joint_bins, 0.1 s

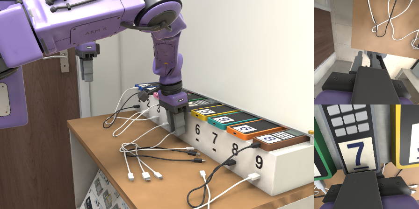R joints 107 7 51 80 -57 -64 83, 560 -18 43, 17 0 -98, 0 -100 0, 27. L joints 155 70 30 133 -46 -96 80, 370 273 172, 0 0 -100, 0 -100 0, 26. Torso joints 774. Base. Camera 73 -811 387, 45 85 -27, 88 -47 0

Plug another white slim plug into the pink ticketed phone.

131 130 129 132 130 126 129 73 123 122 132 127 126 135 128 70 128 128 128 128
